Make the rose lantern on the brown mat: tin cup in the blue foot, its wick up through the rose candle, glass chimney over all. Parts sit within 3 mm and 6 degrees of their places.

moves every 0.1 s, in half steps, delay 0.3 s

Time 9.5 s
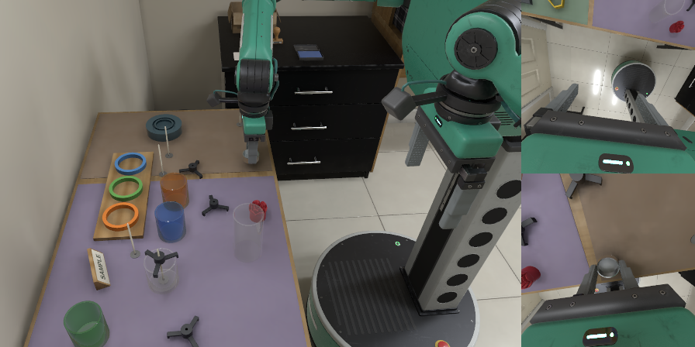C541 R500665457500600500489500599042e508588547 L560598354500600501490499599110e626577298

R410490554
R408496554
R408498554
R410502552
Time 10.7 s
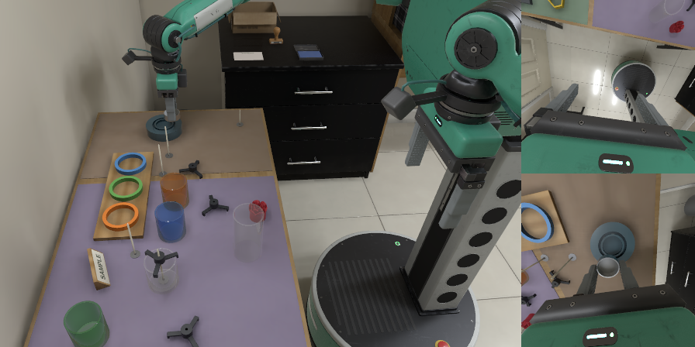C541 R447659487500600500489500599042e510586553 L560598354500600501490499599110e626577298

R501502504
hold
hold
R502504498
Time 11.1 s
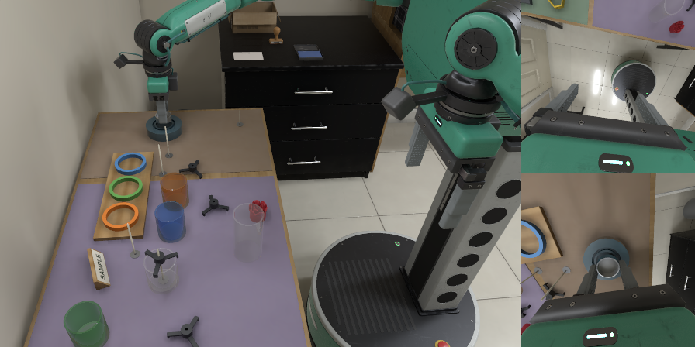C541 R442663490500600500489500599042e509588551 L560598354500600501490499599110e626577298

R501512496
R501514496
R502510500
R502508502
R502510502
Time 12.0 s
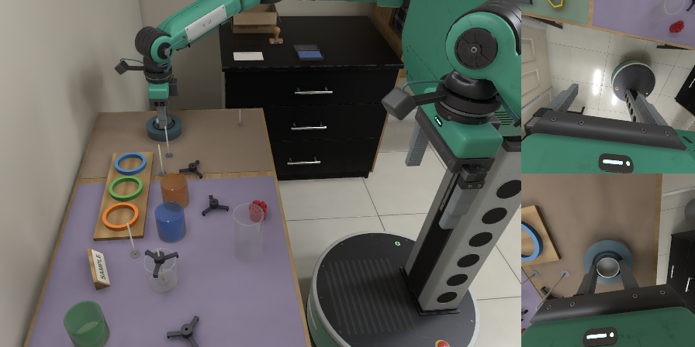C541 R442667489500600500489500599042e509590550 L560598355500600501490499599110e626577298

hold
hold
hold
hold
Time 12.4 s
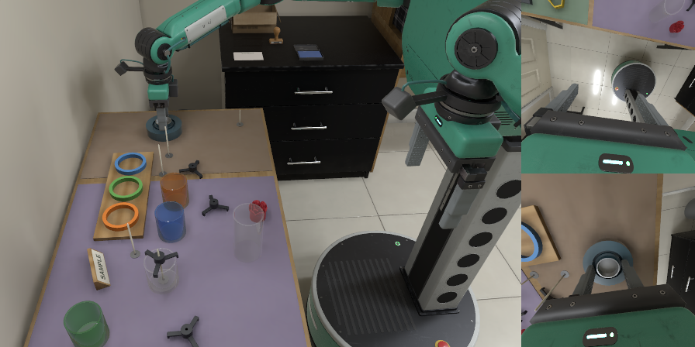C541 R441667489500600500489500599053e509590550 L560598354500600501490499599110e626577298

hold
R506482503e498486500
R513462504500500500497
R536444510
R563442516500500500497
R586454523500500500497
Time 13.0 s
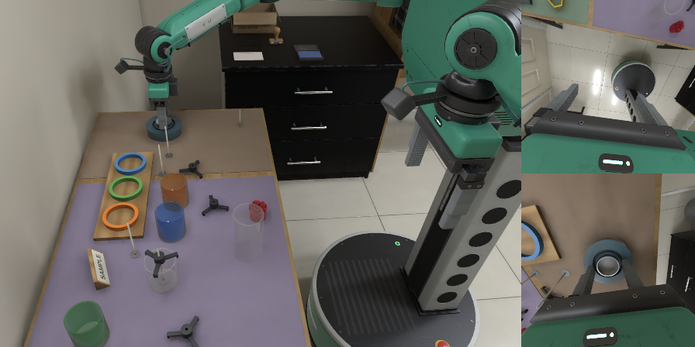C541 R442665489500600500489500599053e509589550 L560598354500600501490499599110e626577298

R600470527500500500497
R609486528500500498497
R608494526498500498497 L502498502
R608500526498500498497
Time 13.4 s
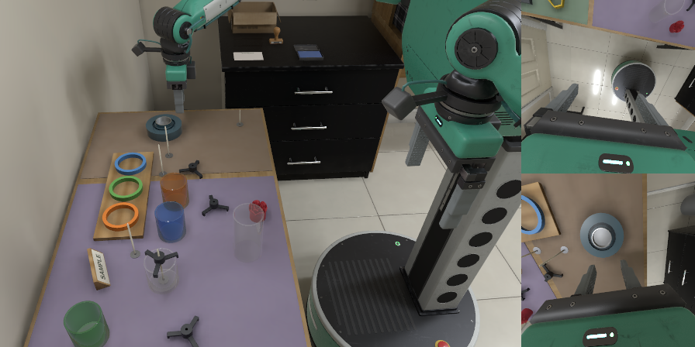C541 R456654492499600501489499599046e513582561 L560597355500600501490499599110e626578298

R604504525500500498497e533492554
R592506522500500498497
R575508518500500498497
R552512513500500498497
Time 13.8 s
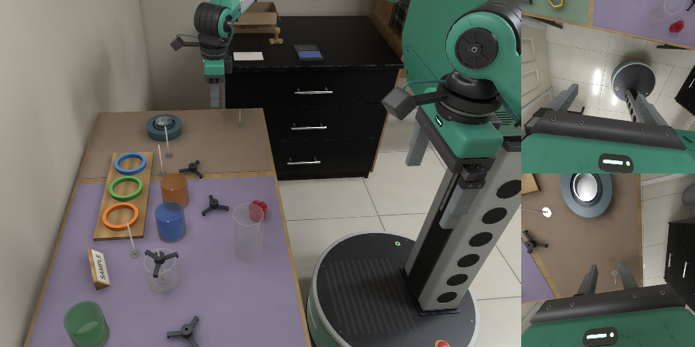C541 R478653497499600500489500599040e521581577 L560597355500600501490499599110e626578298

R531514508500500500497
R515508504500500500497
R506502501500500498497
R502498502500500500497
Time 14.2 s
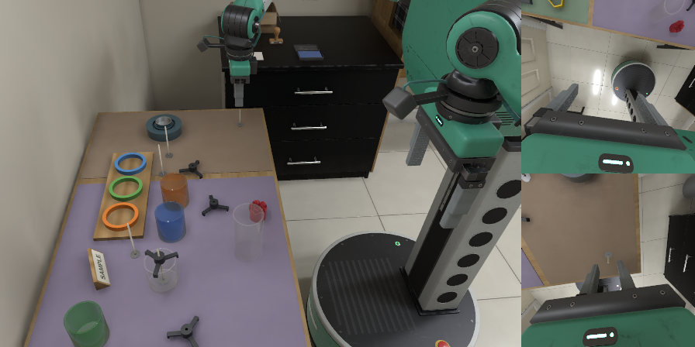C541 R492655500500600500489500599034e526580584 L560597355500600501490499599110e626578298

R502498502500500500497
R502502502500500500492
R500514500
R500530500500500500496
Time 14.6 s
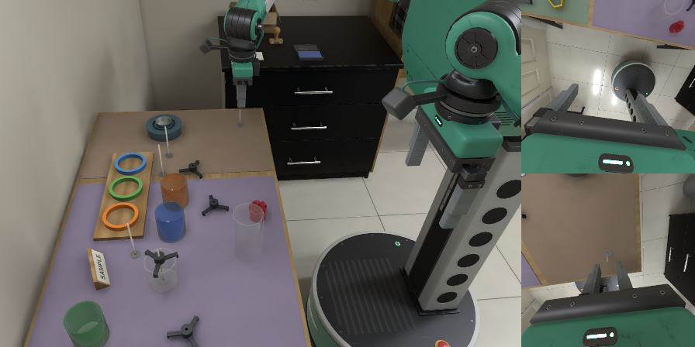C541 R493656500500600500489500599029e527581585 L560597355500600501490499599110e626578298

R500538500
R500540500
R502532500
R502520502
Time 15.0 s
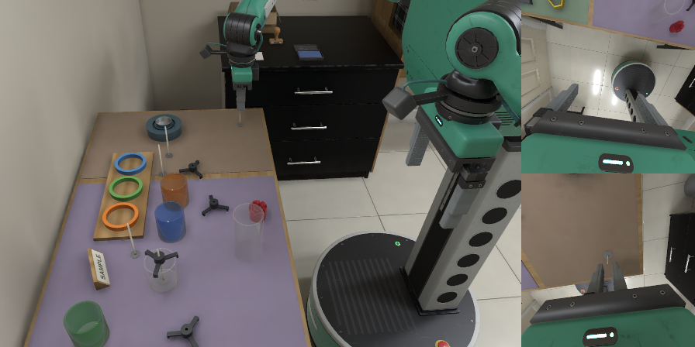C541 R492660500500600500489500599017e526583584 L560597355500600501490499599110e626578298

R502508502
R502502502500500500497
hold
R500498500500500500487
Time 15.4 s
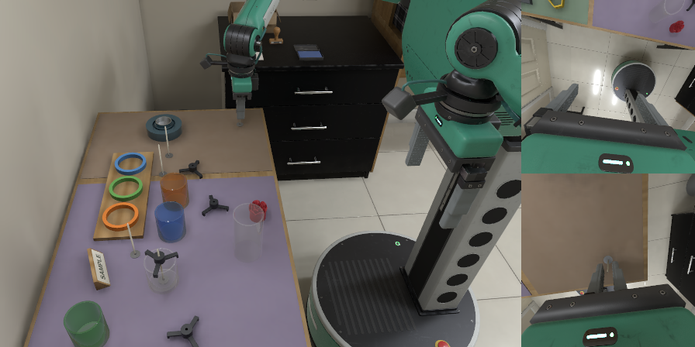C541 R493666500500600500489500599017e526586583 L560597355500600501490499599110e626578298

hold
hold
R502498502
hold
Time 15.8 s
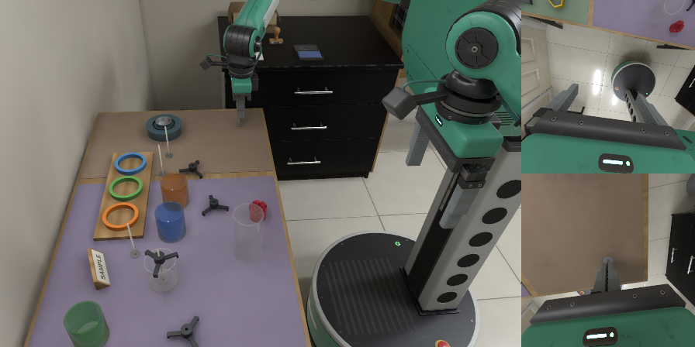C541 R492667500500600500489500599002e526586583 L560597355500600501490499599110e626578298

hold
R502480502500500500507
R496458501
R475440495
R452436490
R423446484e473472465
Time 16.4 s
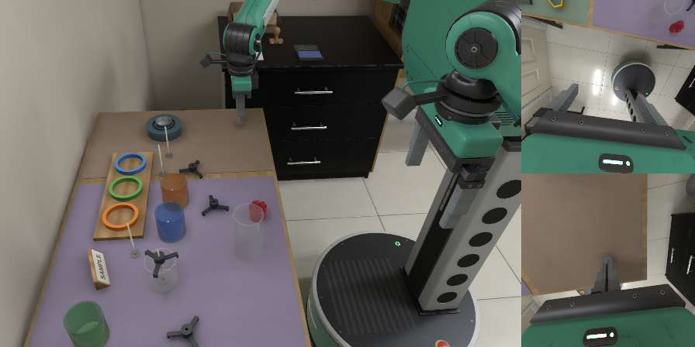C541 R492664500500600500489500599002e526586583 L560597355500600501490499599110e626578298

R402464478
R392482476500500502507
R390492476
R392498478
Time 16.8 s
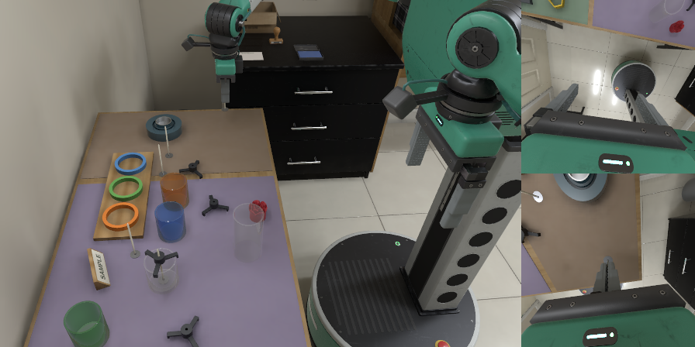C541 R480652497501600500489500599003e523580580 L560597355500600501490499599110e626578298

R396504477
R409512482
R426516485
R453520492
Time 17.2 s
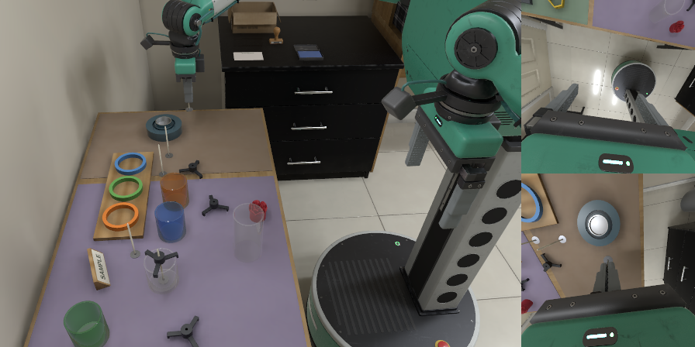C541 R456651492501600500489500599003e515580566 L560597355500600501490499599110e626578298

R475520497
R492512501
hold
hold
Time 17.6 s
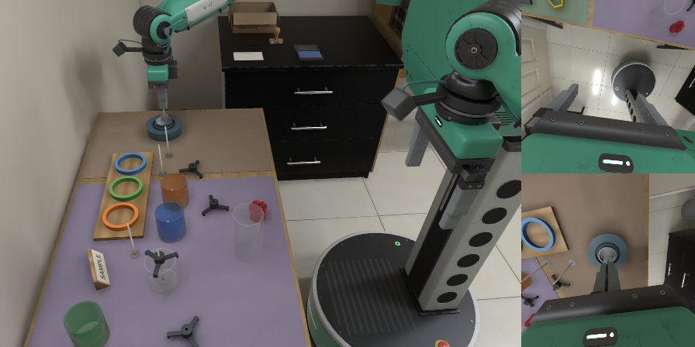C541 R442655489500600500489500599003e509584553 L560598354500600501490499599110e626578298

R504502503502500486500
R504502503504500471500
R506502499504500465500
R508502501504500469500
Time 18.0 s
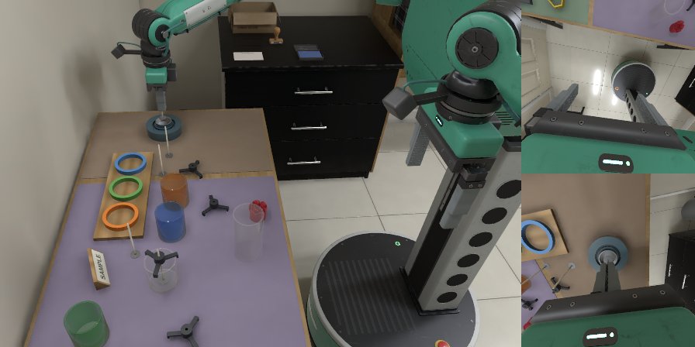C541 R441656489501600500489500599003e509585551 L560597354500600501490499599110e626578298

R508500501502500482500
R504496503501500494500
R502496504
hold
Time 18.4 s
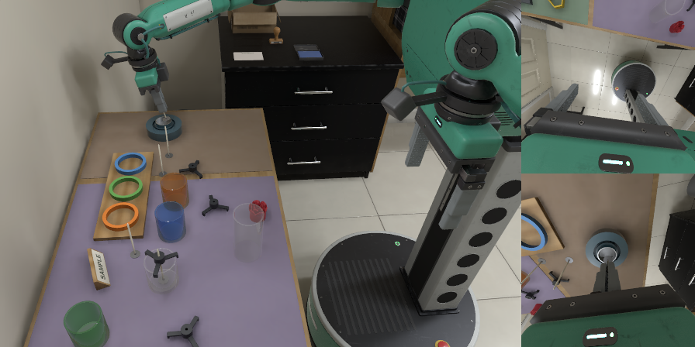C541 R442657489524597503489500599003e506587540 L560598354500600501490499599110e626578298

R502498502498500502500
R500498502498500514500
R498496502498500529500
R499494504496500535500
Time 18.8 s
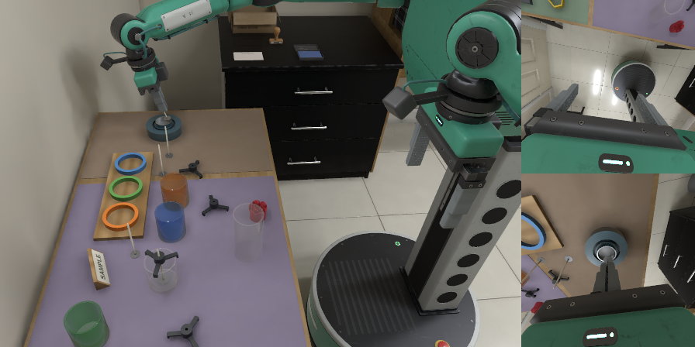C541 R442656489525597503489500599003e506587538 L560597355500600501490499599110e626578298

R501492504494500531500e513484555
R500496502496500519500e510488531
R500496500
hold
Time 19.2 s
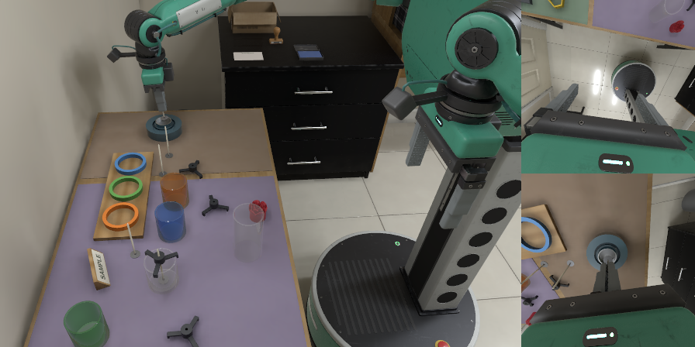C541 R442656489508600502489499599003e508585547 L560597354500600501490499599110e626578298

hold
hold
hold
R504498503
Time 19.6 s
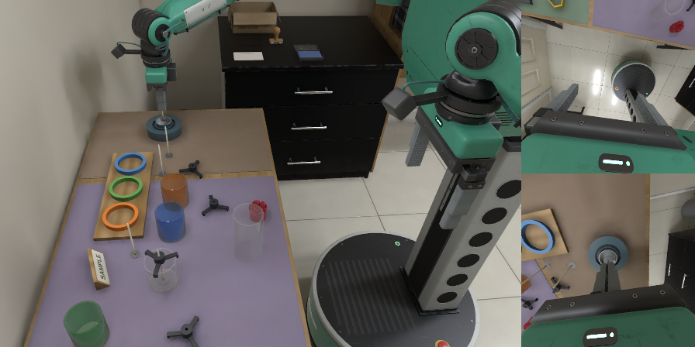C541 R441656489500600501489500599003e509583551 L560598354500600501490499599110e626578298

hold
hold
hold
R502510502
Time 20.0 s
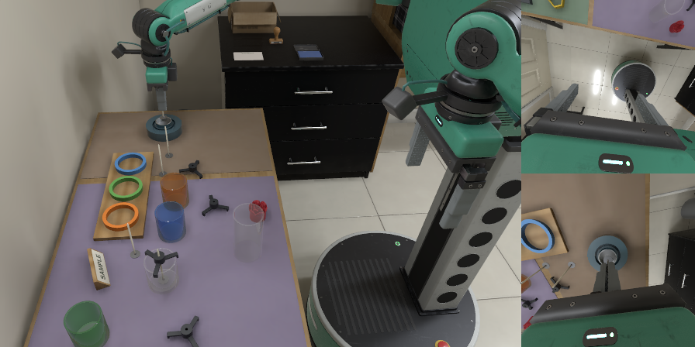C541 R442656489500600500489500599003e509583551 L560597354500600501490499599110e626578298

R502520500
R502524502
R500518502
R502514502
R502510502
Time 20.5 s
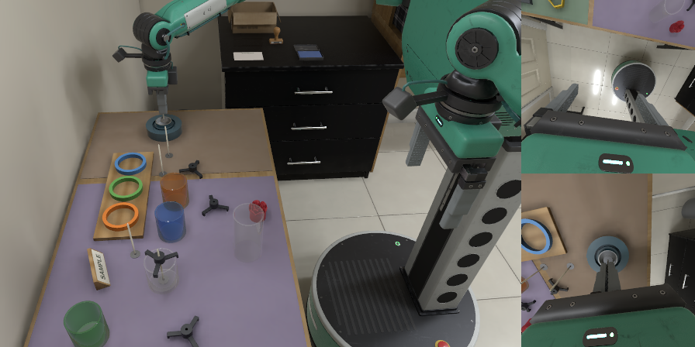C541 R442659489500600500489500599003e509585551 L560597354500600501490499599110e626578298

hold
R502500502
hold
hold
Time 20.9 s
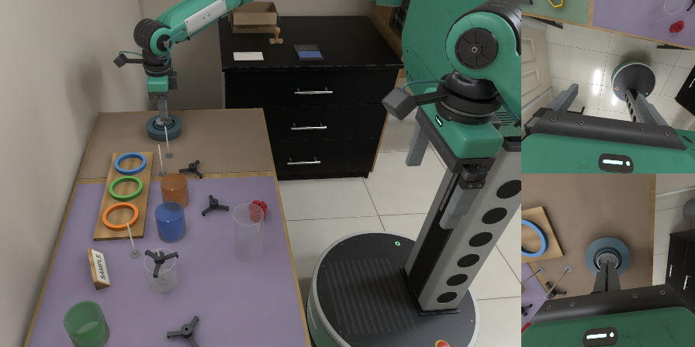C541 R442661489500600501489499599003e509586551 L560597354500600501490499599110e626578298

R502500502498500500514
hold
hold
hold
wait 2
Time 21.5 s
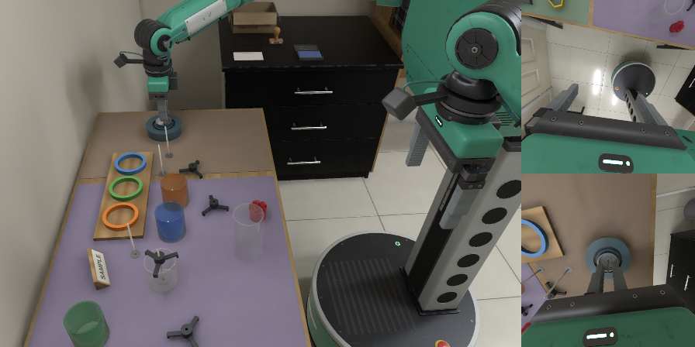C541 R442662489500600500489500599017e509587551 L560598354500600501490499599110e626578298

hold
hold
R500498500
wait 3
R502480502
R504462501
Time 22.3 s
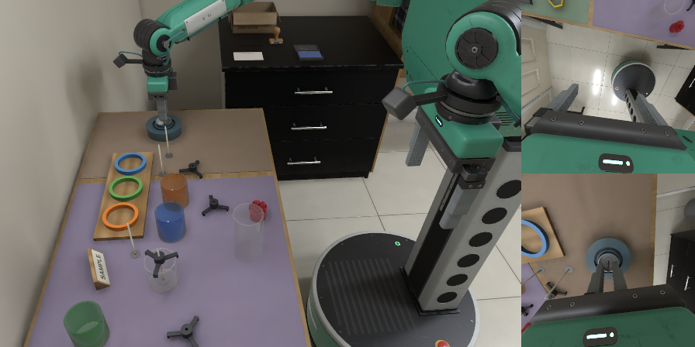C541 R442662489500600500489500599017e509587551 L560598354500600501490499599110e626578298

R507452495
R516456486500498500507
R536462463500494500500
R555470440500490500507
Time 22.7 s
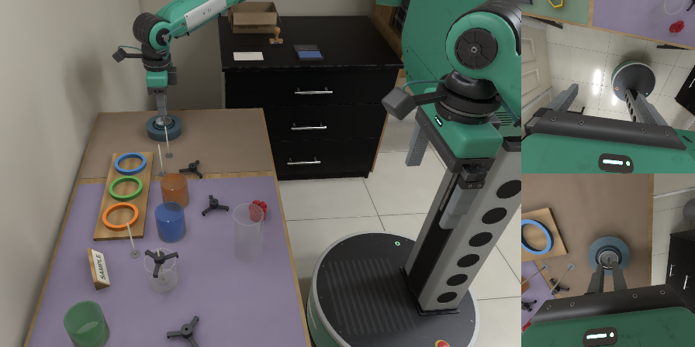C541 R442658488500600500489500599017e509585551 L560597354500600501490499599110e626578298

R565478425500488500500
R570486420500488500507
R572492416500486500500
R572494418500486500507
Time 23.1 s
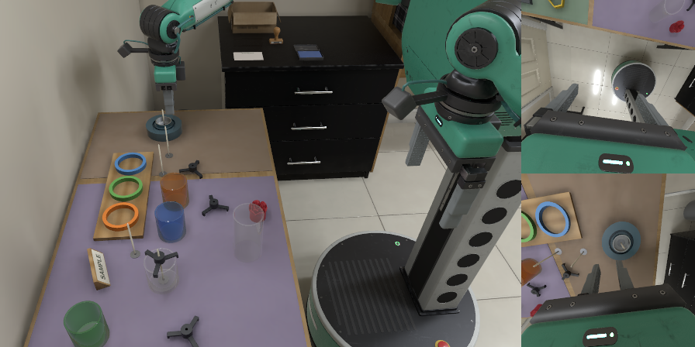C541 R448650481500600500485500599031e509581551 L560597355500600501490499599110e626578298

R572496418500486500500e490496451
R572498418500486498507e491496449
R570498418500488498500e491500445
R572500418498488500507e492504441
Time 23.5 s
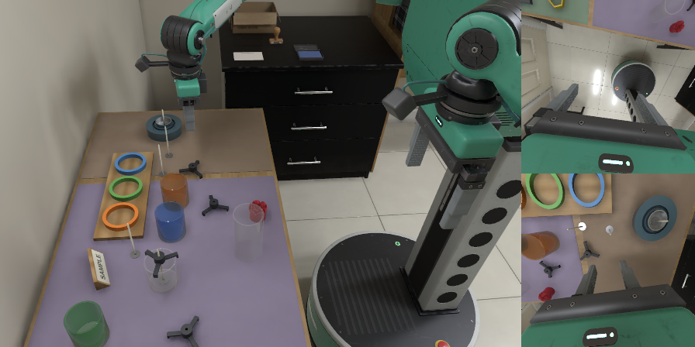C541 R465648461499600500474499597045e507580544 L560598354500600501490499599110e626578298

R572500418498486500500e494504438
R572502420500486500500e497504434
R570502420500488500500e499504428
R572508418500488500500e500506425
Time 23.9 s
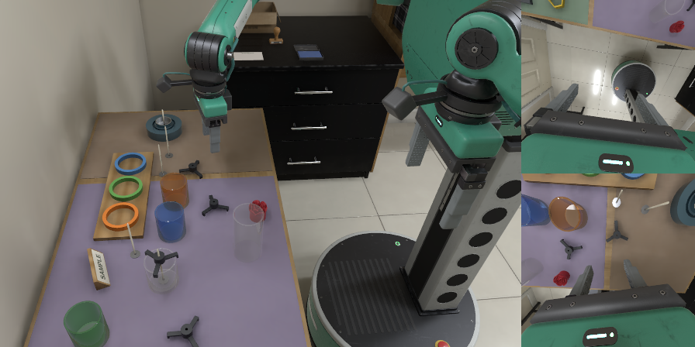C541 R480648442500600500465500594059e505579533 L560598354500600501490499599110e626577298

R570514420500486500500
R567522427500486500500
R555530440498488500500
R539534457498492498500
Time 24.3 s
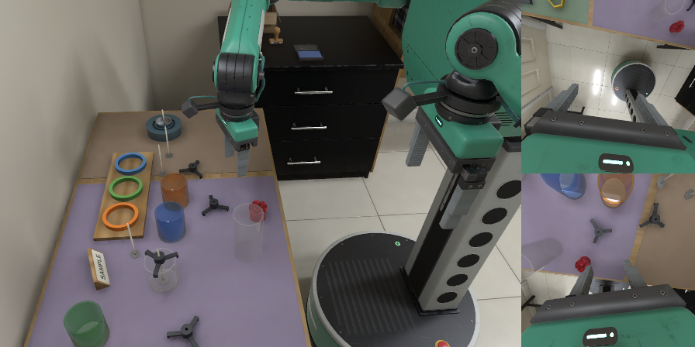C541 R494650425500600501456499590059e505579518 L560598354500600501490499599110e626578298

R523532477498494500500
R511524491500496500500
R504512499
hold
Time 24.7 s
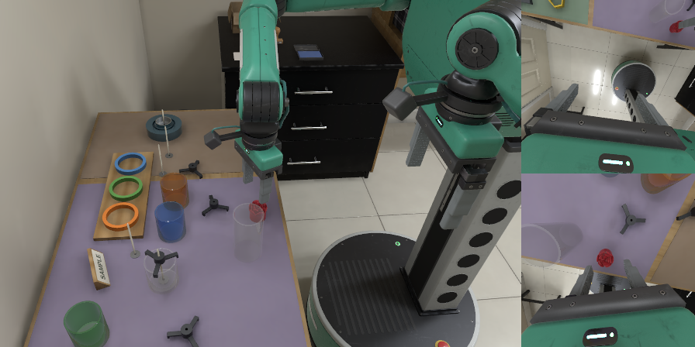C541 R504657412500600500449500586059e506583505 L560598354500600501490499599110e625578298

hold
hold
R504512503
R504528503498500500495
R504536503
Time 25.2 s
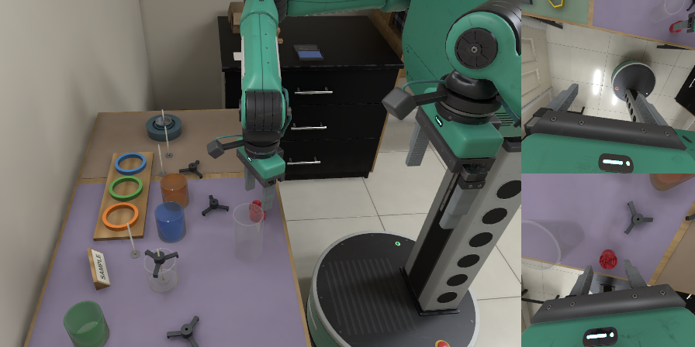C541 R505659412500600501448500586059e507585503 L560597354500600501490499599110e625578298

R502536502500500500500
R502528502
R502518502
R502508504
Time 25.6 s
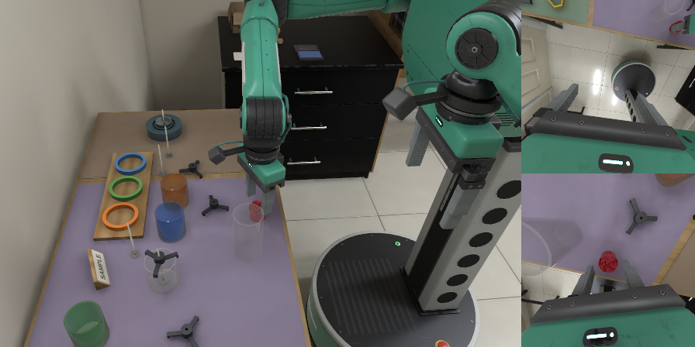C541 R505663412500600500448500586054e507588503 L560598354500600501490499599110e625578298

hold
hold
R502498502500500500484
hold
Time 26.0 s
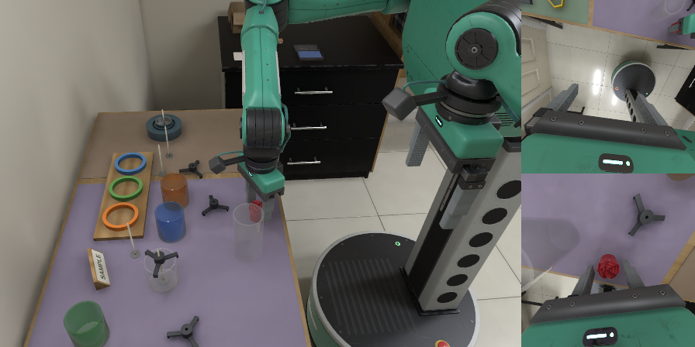C541 R506669412500600500448500586054e507591502 L560598354500600501490499599110e625578298

hold
hold
hold
hold
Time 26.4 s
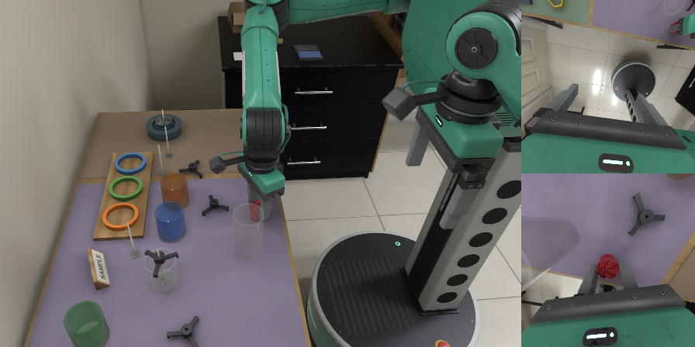C541 R506669412500600500448500586040e507591502 L560598354500600501490499599110e625578298

R500480502
R499460504
R490438515500504500500
R482422529500506500500
R465420545498510500500
R453430561500512500500
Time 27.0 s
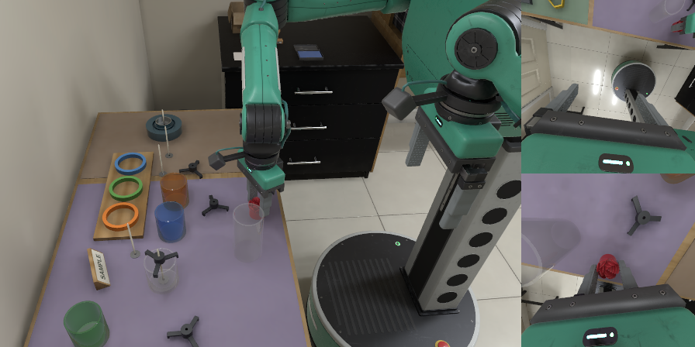C541 R505665412500600500448500586040e507589503 L560598354500600501490499599110e625578298

R443448572500512500500
R439462576500512500500
R434476581500512500500
R432484583500512500500
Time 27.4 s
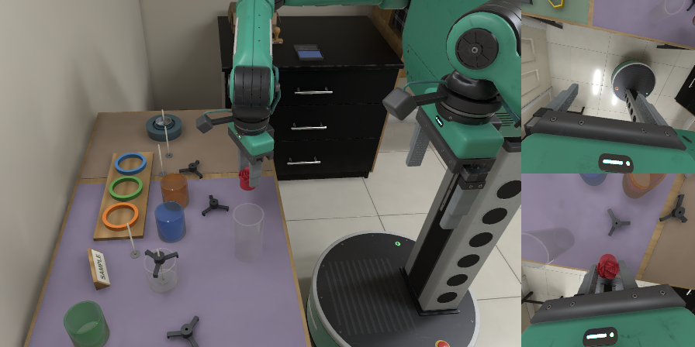C541 R498650421500600500454500589040e505580513 L560598354500600501490499599110e625578298

R434492583500512500500
R434494583500514500500
R432498583502514500500
R434498583502512502500
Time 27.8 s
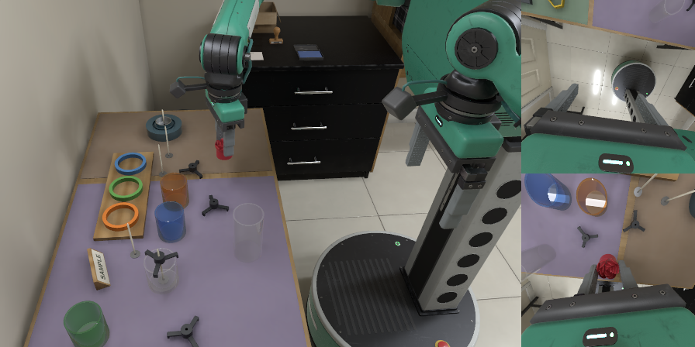C541 R484644437500600500462500592040e505577528 L560597354500600501490499599110e626578298

R434500583500512502500
R432498583500512500500
R432500583500512500500e509500535
R434502583500512500500e508496529
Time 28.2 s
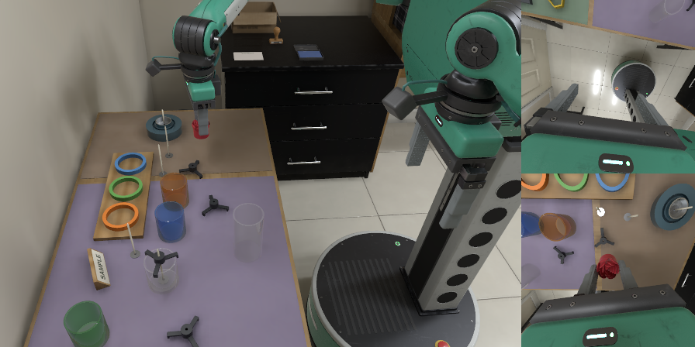C541 R470644455500600500471500596040e506577540 L560597354500600501490499599110e626578298

R436504581500512502500e505506524
R437506577500512502500e504512518
R448510567500510500500e503508510
R459512556500508500500e501510506
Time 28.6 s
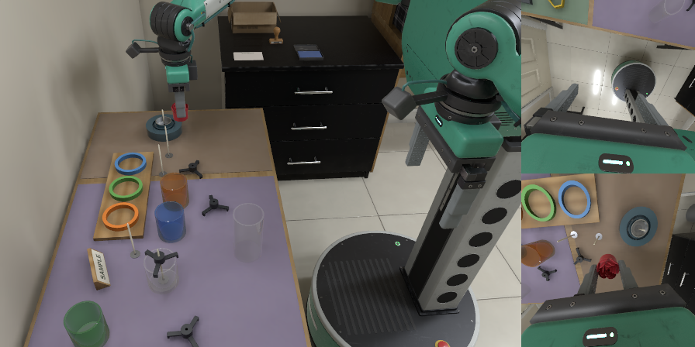C541 R455645472500600500480500598040e508577548 L560598354500600501490499599110e626578298

R472512536500506502500
R484514520500504502500
hold
R501502504
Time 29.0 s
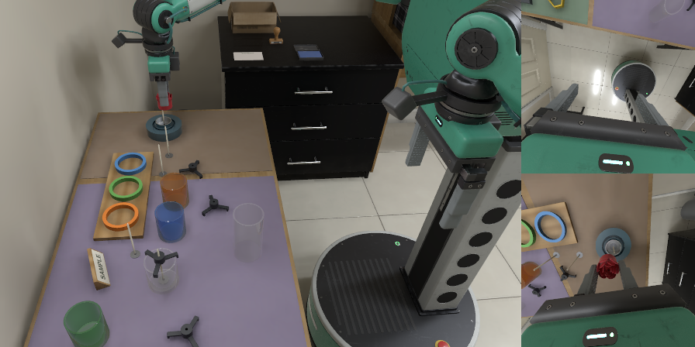C541 R444647486501600500487500599040e509579552 L560598355500600501490499599110e626578298

R502498502
hold
hold
R502506502
R504514501
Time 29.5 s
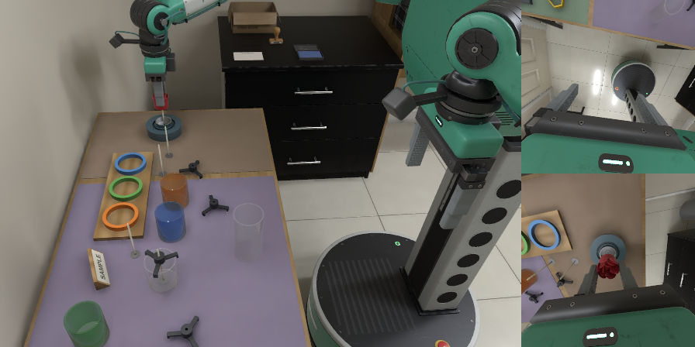C541 R441649489500600500489500599040e509580552 L560597354500600501490499599110e626578298

R504522501
R502524502
R500530502
R500536502
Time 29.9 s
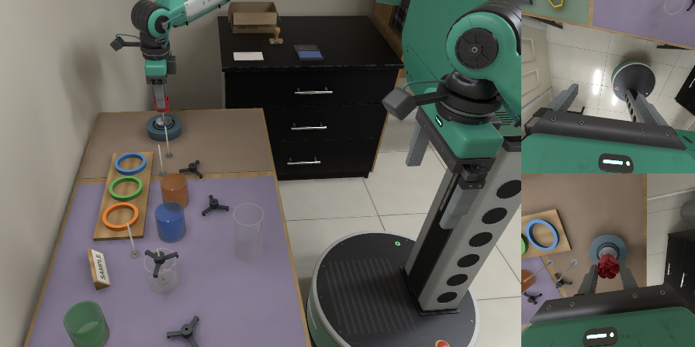C541 R442651489500600500489500599040e509581552 L560598354500600501490499599110e626578298

R502530502
R502518504
R502514504
R502516502
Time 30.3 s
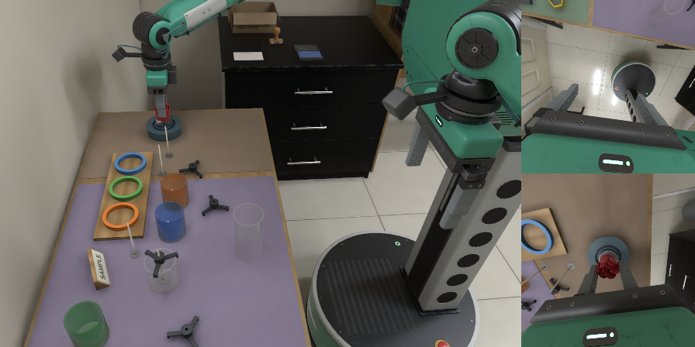C541 R442658489500600500489500599040e509585551 L560598354500600501490499599110e626578298

R500516502
R500514502
R502508502
hold
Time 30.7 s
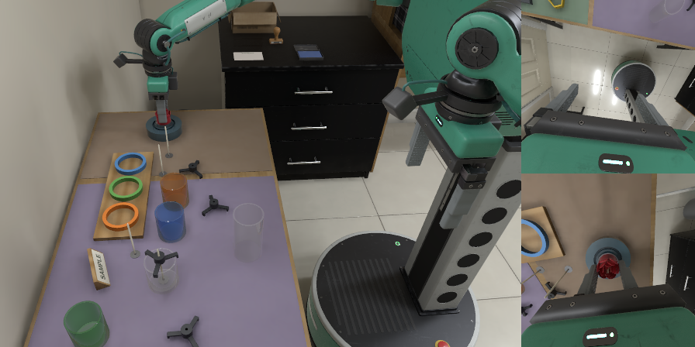C541 R442662489500600500489500599040e509587551 L560597354500600501490499599110e626578298

hold
R502498502500500500513
hold
hold
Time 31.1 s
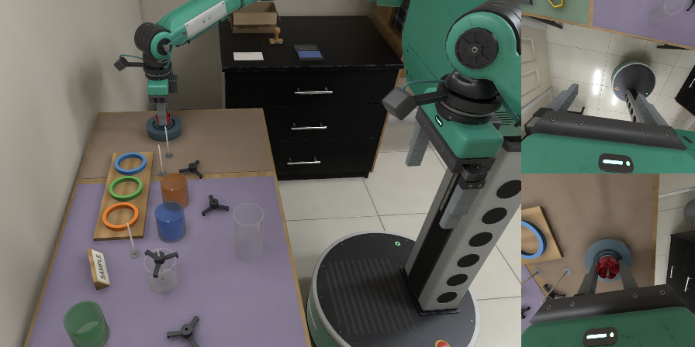C541 R441664489500600500489500599040e509588550 L560597354500600501490499599110e626578298

hold
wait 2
R502480502
R504460499
R509432491
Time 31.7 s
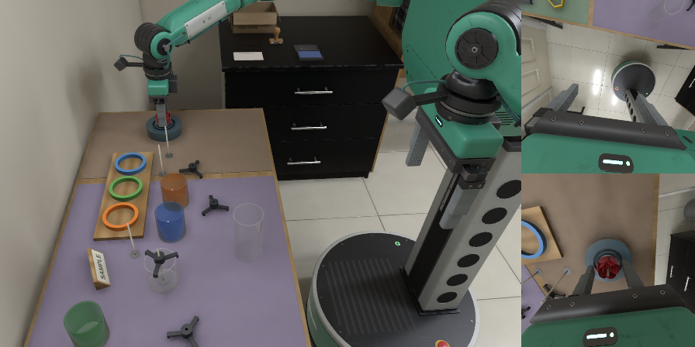C541 R442664489500600500489500599053e509588550 L560598354500600501490499599110e626578298

R517418476500502500505
R530416454
R544430434500500500503
R550448419
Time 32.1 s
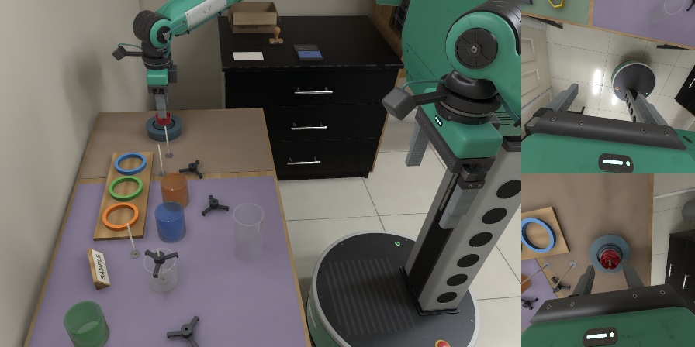C541 R442654487500600500489500599053e509584551 L560597355500600501490499599110e626578298

R555466412500500498504e490480455
R557478410e489486447
R559486408500500500503e491490445
R559494408e493496442
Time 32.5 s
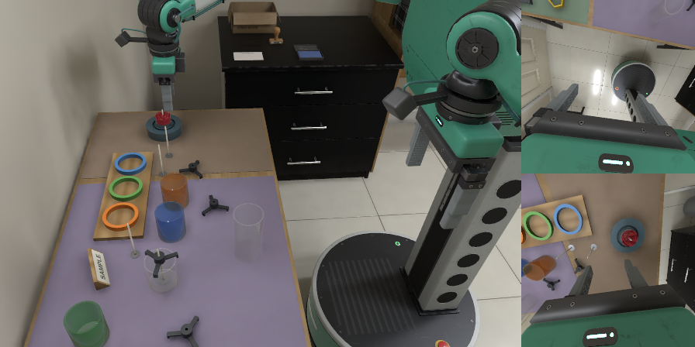C541 R451641472499600500489500599065e508577547 L560597354500600501490499599110e626578298

R558496406498500500504
R559498408
R559498408500500500504
R559498408
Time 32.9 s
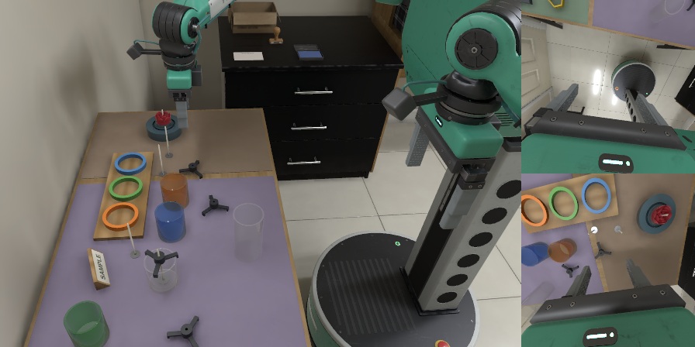C541 R463638452500600501490499599072e506574536 L560598354500600501490499599110e626578298

R557498408
R558498406
R558500406
R559500408
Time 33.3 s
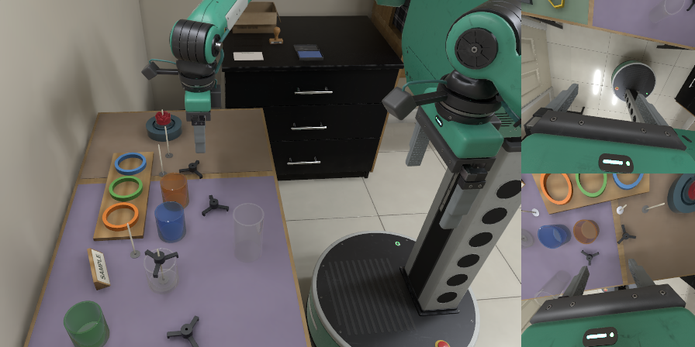C541 R473638434500600501490499599076e505574521 L560597354500600501490499599110e626578298

R557500410498500500503
R557500410
R555502412
R548504423
